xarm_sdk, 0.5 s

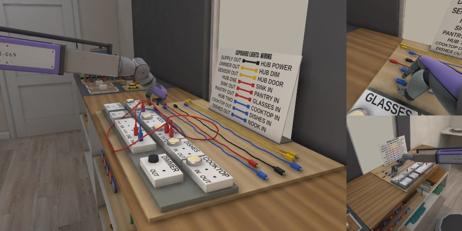R 804 121 887, -1 49 -87, 98 -18 -11, 6, tips 15 30 122, 15 66 123, 6 36 87, -9 32 78, -18 32 70. Base. Camera 224 -963 1212, 51 81 -30, 84 -54 -1
arm.set_servo_cartesian([804.4, 120.8, 887.0, -173.0, -28.8, 76.3])
arm.set_gripper_position(56)
arm.move_thumb(15.2, 29.9, 121.8)
arm.move_index(15.5, 65.9, 122.7)
arm.move_middle(6.1, 36.2, 87.2)
arm.move_ring(-9.0, 31.7, 78.5)
arm.move_little(-18.4, 32.1, 70.4)
base.move(0.0, 0.0, 0.0)

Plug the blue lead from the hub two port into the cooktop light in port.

arm.set_servo_cartesian([808.2, 119.2, 883.6, -172.9, -28.8, 76.3])
arm.set_gripper_position(60)
arm.move_thumb(15.1, 29.9, 121.8)
arm.move_index(15.4, 66.1, 122.9)
arm.move_middle(6.1, 36.3, 87.6)
arm.move_ring(-9.0, 31.7, 77.7)
arm.move_little(-18.1, 32.3, 71.0)
